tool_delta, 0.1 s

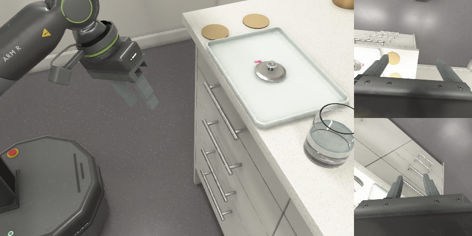R -80 424 430, 38 92 -5, -78 35 51, 45. L -23 303 779, 0 100 0, -31 0 95, 110. Camera 761, -2 74 67, 100 3 0

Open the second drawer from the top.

R480502527507493484500 L500500500500500500500
